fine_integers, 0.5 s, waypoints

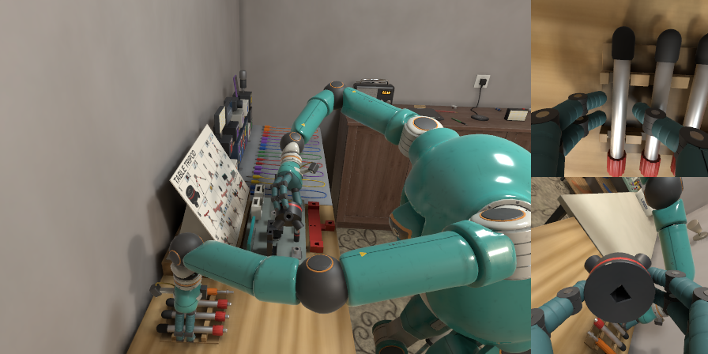R 446 7 254, 1 92 -39, 50 34 80, 56, tips 0 -38 145, 12 35 146, -12 35 146. L 670 186 30, 7 1 -100, 5 -100 -1, 27, tips 0 22 146, 12 -21 146, -12 -21 146. Base. Camera 453 751 747, 6 -88 -47, -100 -8 1
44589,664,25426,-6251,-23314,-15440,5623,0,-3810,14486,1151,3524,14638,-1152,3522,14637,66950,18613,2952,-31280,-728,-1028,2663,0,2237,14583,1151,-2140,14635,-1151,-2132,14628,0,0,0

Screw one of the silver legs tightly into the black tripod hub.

44590,659,25526,-6234,-23310,-15452,4183,0,-6,13123,1152,428,13745,-1152,423,13743,66939,18611,2969,-31278,-732,-1029,1287,0,1427,14520,1152,-1416,14640,-1151,-1491,14630,2,-6,0
